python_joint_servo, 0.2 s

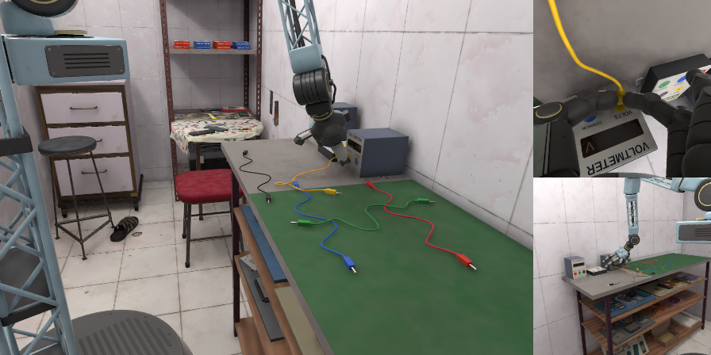R joints 14 59 -16 111 -53 -38 -24, 739 -235 895, 59 10 -80, 36 86 37, 4, tips 0 -17 158, 30 94 177, 0 11 160, -30 94 176. Torso joints 687. Camera -100 -922 1242, 58 72 -37, 78 -62 2
arm.servo_j([0.243, 1.029, -0.272, 1.940, -0.919, -0.662, -0.412])
arm.gripper.move(0.004)
arm.move_thumb(0.000, -0.017, 0.158)
arm.move_index(0.030, 0.094, 0.177)
arm.move_middle(0.000, 0.011, 0.160)
arm.move_ring(-0.030, 0.094, 0.176)
torso.move(0.687)

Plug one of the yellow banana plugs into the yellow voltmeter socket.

arm.servo_j([0.245, 1.029, -0.270, 1.933, -0.926, -0.657, -0.404])
arm.gripper.move(0.000)
arm.move_thumb(0.000, -0.004, 0.150)
arm.move_middle(0.000, -0.010, 0.146)
arm.move_ring(-0.030, 0.095, 0.176)
